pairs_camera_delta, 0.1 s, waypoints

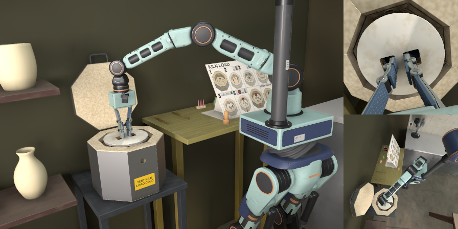R -196 80 1263, 5 96 28, -84 19 -51, 17. Base. Camera 1370, -5 -96 -28

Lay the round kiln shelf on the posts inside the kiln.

position x=+2 y=+38 z=+11 rotation rx=-0.1 ry=-0.7 rz=+0.0 grip=-17 | base forward=+0 left=+1 turn_left=+0.0
